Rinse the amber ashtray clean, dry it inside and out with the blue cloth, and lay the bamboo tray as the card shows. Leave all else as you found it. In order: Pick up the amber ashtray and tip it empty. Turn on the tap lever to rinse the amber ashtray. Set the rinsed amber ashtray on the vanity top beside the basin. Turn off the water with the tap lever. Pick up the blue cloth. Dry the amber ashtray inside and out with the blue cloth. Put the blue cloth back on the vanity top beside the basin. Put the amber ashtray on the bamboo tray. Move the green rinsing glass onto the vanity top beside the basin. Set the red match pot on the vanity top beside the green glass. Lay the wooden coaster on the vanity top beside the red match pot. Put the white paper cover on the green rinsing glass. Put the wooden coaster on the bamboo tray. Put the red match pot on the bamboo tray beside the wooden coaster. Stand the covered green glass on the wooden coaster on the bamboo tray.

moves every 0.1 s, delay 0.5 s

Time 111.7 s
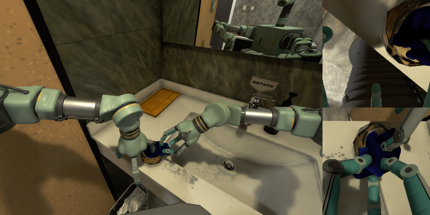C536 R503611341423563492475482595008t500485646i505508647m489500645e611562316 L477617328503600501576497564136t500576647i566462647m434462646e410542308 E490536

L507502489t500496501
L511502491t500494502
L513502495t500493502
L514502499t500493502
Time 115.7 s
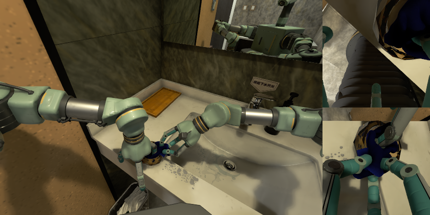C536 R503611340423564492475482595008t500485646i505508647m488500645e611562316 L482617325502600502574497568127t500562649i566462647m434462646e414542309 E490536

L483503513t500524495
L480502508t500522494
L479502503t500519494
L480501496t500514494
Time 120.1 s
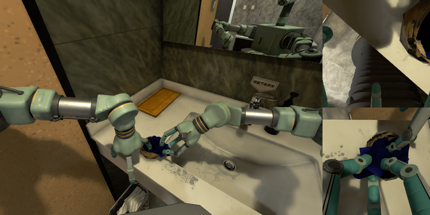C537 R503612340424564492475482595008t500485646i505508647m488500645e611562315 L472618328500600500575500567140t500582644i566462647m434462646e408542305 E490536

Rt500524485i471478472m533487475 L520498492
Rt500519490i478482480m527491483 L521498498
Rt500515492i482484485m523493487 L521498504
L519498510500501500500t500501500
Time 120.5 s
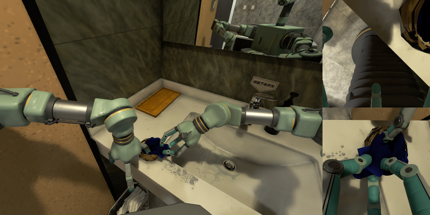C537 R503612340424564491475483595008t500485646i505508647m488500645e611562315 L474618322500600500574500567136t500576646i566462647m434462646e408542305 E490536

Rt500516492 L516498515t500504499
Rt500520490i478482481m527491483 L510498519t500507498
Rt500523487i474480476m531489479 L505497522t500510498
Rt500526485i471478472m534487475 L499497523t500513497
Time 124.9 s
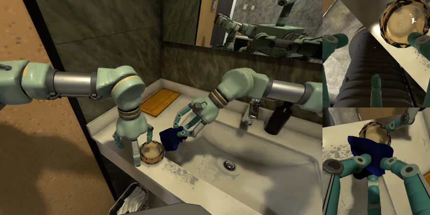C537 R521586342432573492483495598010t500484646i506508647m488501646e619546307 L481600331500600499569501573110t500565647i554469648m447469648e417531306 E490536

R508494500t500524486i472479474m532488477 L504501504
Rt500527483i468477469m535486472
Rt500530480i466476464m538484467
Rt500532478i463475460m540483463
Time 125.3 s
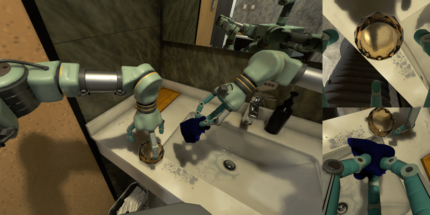C537 R536578343435576493490501600009t500484646i506508647m489501646e625543299 L490602340499600499562501578120t500568647i559467647m441466647e427533310 E490536

hold
hold
hold
hold
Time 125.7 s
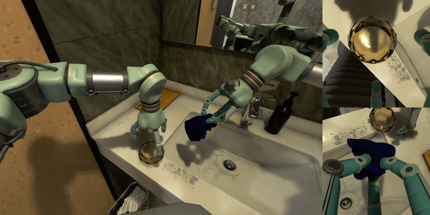C537 R539577344436576492491502600008t500484646i506508647m489501646e625543299 L492603341499600500561500579120t500568647i559467647m441466647e429533311 E490536

hold
hold
hold
hold
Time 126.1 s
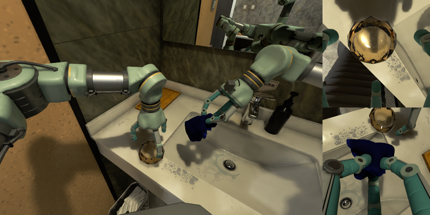C537 R539577344436576492491502600008t500484646i506508647m489501646e625543299 L492603341499600500561500579120t500568647i559467647m441466647e429533311 E490536

hold
hold
hold
hold
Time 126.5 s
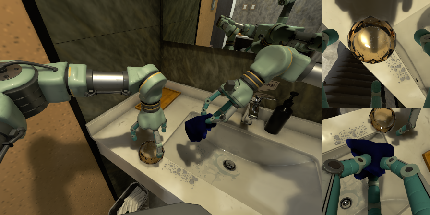C537 R539577344436576492491502600008t500484646i506508647m489501646e625543299 L492603341500600500561500579120t500568647i559467647m441466647e429533311 E490536

hold
hold
hold
hold
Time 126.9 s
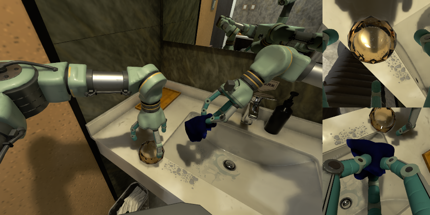C537 R539577344436576492491502600008t500484646i506508647m489501646e625543299 L492602341500600500561500579120t500568647i559467647m441466647e429533311 E490536

hold
hold
hold
hold
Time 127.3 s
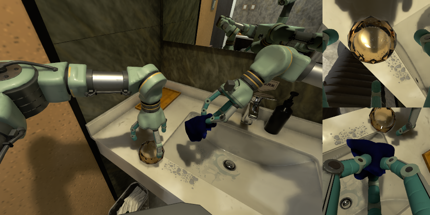C537 R539577344436576492491502600008t500484646i506508647m489501646e625543299 L492602341500600500561500579120t500568647i559467647m441466647e429533311 E490536

L493500493502499498500
R498499499499501500500 L485502485505499496500
R496498499497504499500 L470506473509498493500
R493498498495507497500 L458510462513498490500
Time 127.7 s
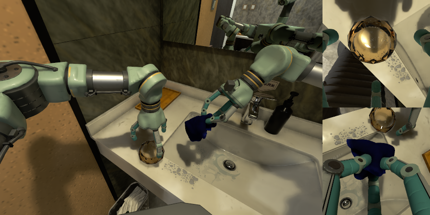C537 R539577344436576492491502600008t500484646i506508647m489501646e625543299 L492602341500600500561500579120t500568647i559467647m441466647e429533311 E490536

R487498498490513495500 L450514454516498487500
R483499498485518494500 L450516453516498487500
R480499498481523493500 L463516462512498490500
R479499498479525492500 L478515475507499494500
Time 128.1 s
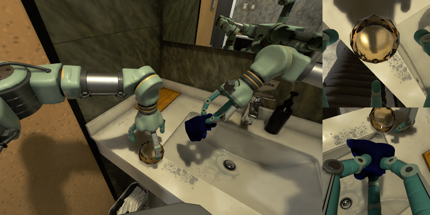C537 R538577344436576492492503600008t500484646i506508647m489501646e625543299 L488603338503600505561495579120t500568647i559467647m441466647e421534309 E490536

R479499498479526491500 L491514487503499497500
R478499499479526491500e479484518 L497514494
R477499499479526492500e478485518 L498514498
R477499498479526492500e477486518 L499513498
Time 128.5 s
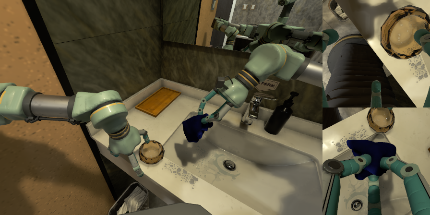C537 R534577344439579492509517598008t500484646i506507647m490501646e623541302 L474608325516596522556473578120t500568647i559467647m441466647e397541299 E490536

R477499498479526492500e477487517 L499511498
R477499498479526491500e475488518 L499508499
R477499498479526491500
R477499498479526492500
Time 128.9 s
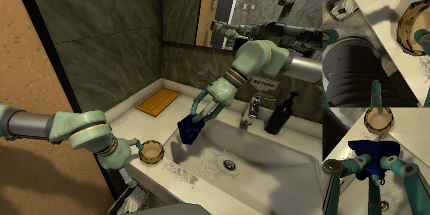C537 R527577343444582490538537585008t500484646i507507647m490501646e616536307 L472613322518595525555469578120t500568647i559467647m441466647e393545297 E490536

R478499498478526492500i461476459 L500501499500500500500
R477500498479526492500 Lt500499500
R469504498480524492500 L500500499
R458509496483521493500
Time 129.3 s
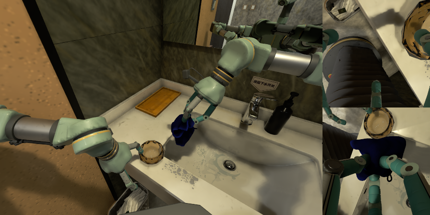C537 R520577343449585485564549560008t500484646i508506647m491502646e609532313 L471616322518595525555469578120t500569647i559467647m441466647e393547297 E490536

R448514495488514495500
R444517494e455501523 Lt500499500
R452516494498504499500e461503519
R464513495e471503513
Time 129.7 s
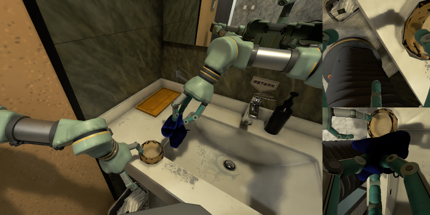C537 R513578343452585479581552527007t500484646i509505647m491502646e601530318 L472617322518595525555469577120t500568646i559467647m441466647e393548297 E490536

R480507496500501501500
Lt500498501
R497500499
hold
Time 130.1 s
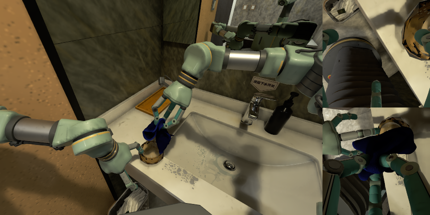C537 R496583341453585476586550512007t500484646i510505647m492503646e588530325 L472617322518595525555469577120t500569646i559467647m441466647e393547297 E490536

Lt500498500
hold
Lt500498500
hold
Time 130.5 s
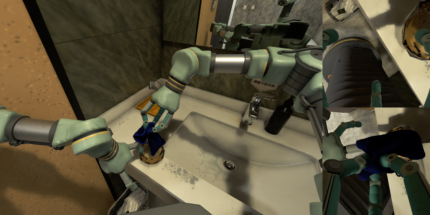C537 R491585340453585477585551511007t500484646i510505647m492503646e584530326 L472616322518595525555469577120t500569647i559467647m441466647e393547297 E490536

R501499499 Lt500497501
hold
hold
R501500499502500500500
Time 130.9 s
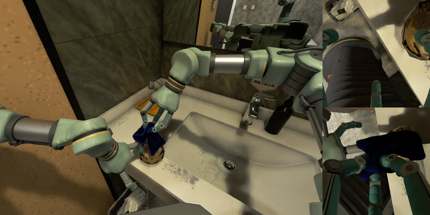C537 R491585340452585477585551511007t500484646i510505647m492503646e584531326 L472616322518595525555469577120t500568646i559467647m441466647e393547297 E490536

R501501498506500500500
R501503497512500501500
R500504496518501502500
R501505496522501503500
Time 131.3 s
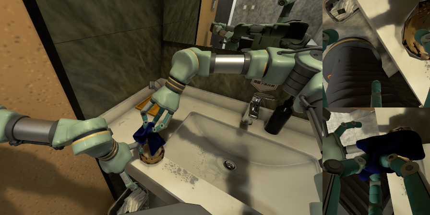C537 R491585340452585477585551511007t500484646i510505647m492503646e584531326 L472616322518595525555469577120t500568647i559467647m441466647e393547297 E490536

R501506496524500503500
R501506496524500503500
R500506496524500504500t500530480i462478462m535482466
R500507495524500504500t500525485i467481471m530485475
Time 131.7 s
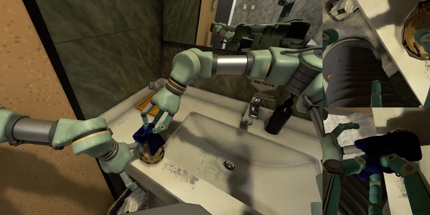C537 R492586340452586486585550517007t500484646i509505647m492503646e586529325 L472616322518595525555469577120t500568647i559467647m441466647e393547297 E490536

R500506495523499504500t500519490i473484479m524488483
R500505495519499503500t500515492i477487484m520491487e502497498
R500503497514499502500
R499501498509500501500t500516492
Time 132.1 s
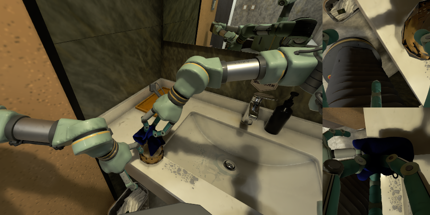C537 R492589340449585509583547529007t500484646i509505648m492503645e590527322 L472616322518595525555469577120t500568647i559467647m441466647e393547297 E490536

hold
Ri477486483
hold
hold
